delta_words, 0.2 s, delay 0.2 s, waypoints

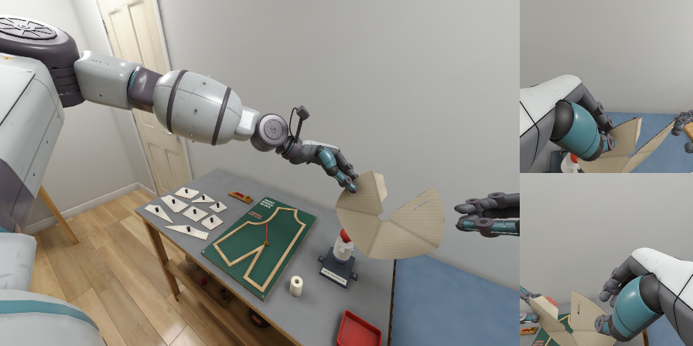R 389 234 257, -59 58 56, 70 1 72, 24, tips 21 36 154, 30 80 155, 6 80 155. L 236 251 401, 59 54 -60, -65 -13 -75, 0, tips 21 -47 153, 31 -63 155, 6 -65 153. Base. Camera 650, 0 48 88, 100 0 0

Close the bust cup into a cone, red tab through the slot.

R right 8 up 9 tipaway 0 open 1t500500500m499500500 L right 0 tipaway 0 open 1t502480493i498513495m500506497 B500500500
